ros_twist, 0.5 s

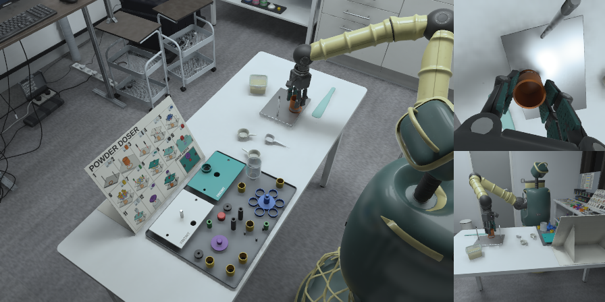R 619 -447 74, 1 1 -100, 87 -49 0, 46. Base. Camera 160 798 1185, 37 -55 -75, -84 -55 -1

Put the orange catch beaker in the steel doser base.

twist: {linear: {x: -0.004, y: -0.005, z: -0.034}, angular: {x: -0.02, y: 0.01, z: 0.00}}
gripper: {position: 0.039}
cmd_vel: {linear: {x: 0.000, y: 0.000}, angular: {z: 0.000}}
